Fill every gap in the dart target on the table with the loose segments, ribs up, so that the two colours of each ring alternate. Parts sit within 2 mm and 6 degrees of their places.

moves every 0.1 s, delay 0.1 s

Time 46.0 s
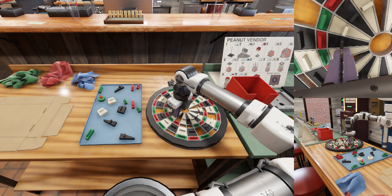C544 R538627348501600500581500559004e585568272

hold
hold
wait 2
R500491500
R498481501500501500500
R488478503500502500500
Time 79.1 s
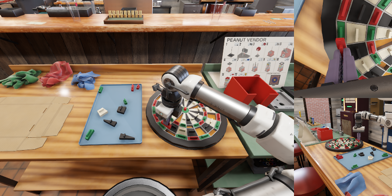C544 R526617328500600500561500579004e587569262

R507503492
R502501498500499500500
hold
hold
R501508500
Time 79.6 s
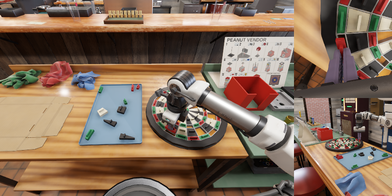C544 R528618326500600500558500582004e588569259

R502516500
R501518500500499501500
R500515501
R500511501500500500500
R500508500500500499514
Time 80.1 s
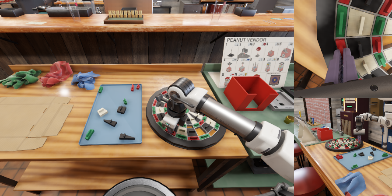C544 R528626326500600500557500582004e588574259

R500504500500500500500
hold
hold
hold
hold
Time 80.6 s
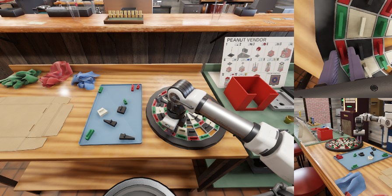C544 R528627326500600500557500582018e588574259

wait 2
R500491500
R499482501500501500500
R491480508500503500500
R481482517500506500500
R468487528500509500500
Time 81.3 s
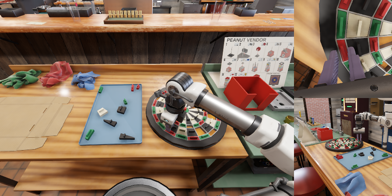C544 R526620328500600500560500580018e588571261

R459492536500512500500
R454497539500513500500e475492562
R454499540500512500500
R454500540500512500500
R454501540501513500500
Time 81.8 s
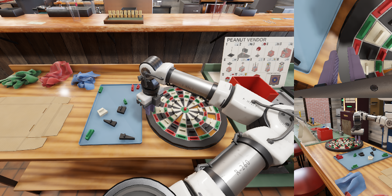C544 R503617348500600499576500565018e576564290

R454504540501513500500
R454505540501513500500
R455507539500512500500
R458508537500512500500
R469508527501509500500
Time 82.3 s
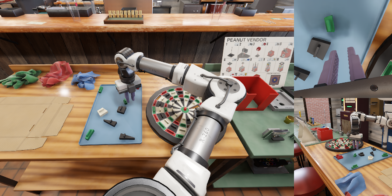C544 R477620371501600499590500544018e550562319

R482506516501506500500
R493503507
hold
R501501501
hold
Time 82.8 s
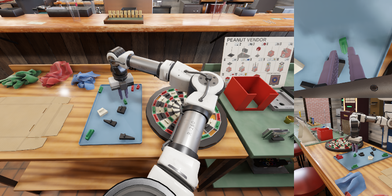C544 R472621375501600500592499539018e544563323

R501500500
hold
R501504500
R501512500
R501516500
R500512501
